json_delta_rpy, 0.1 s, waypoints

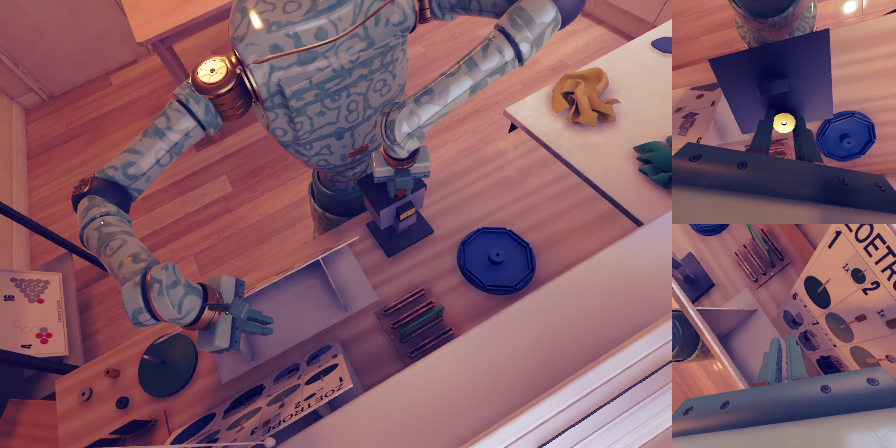R 517 -373 988, 17 38 -91, 91 -41 0, 8. L 365 -3 928, -6 -1 -100, 43 90 -3, 25. Base. Camera 777 -241 1609, -52 10 -85, 45 88 -17

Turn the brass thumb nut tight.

{"right": {"position": {"x": 0.1, "y": 0.4, "z": -0.7}, "rotation": {"roll": 0.1, "pitch": -0.1, "yaw": -0.1}, "grip": 0.08}, "left": {"position": {"x": -9.4, "y": -0.5, "z": -0.5}, "rotation": {"roll": 0.0, "pitch": -3.5, "yaw": 0.0}, "grip": 0.00}, "base": {"forward": 0.4, "left": 0.2, "turn_left": 0.0}}
